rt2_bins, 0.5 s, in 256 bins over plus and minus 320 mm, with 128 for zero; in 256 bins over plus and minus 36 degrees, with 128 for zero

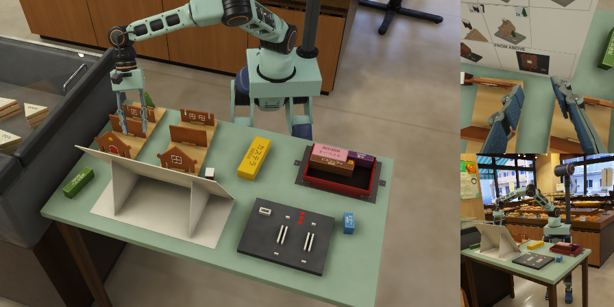R 375 -492 171, 49 4 -87, 7 -100 -1, 48. Base. Camera 1454 -210 1180, -68 1 -73, 3 100 -1

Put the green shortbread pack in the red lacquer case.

0 142 76 124 129 119 62 167 128 128 128
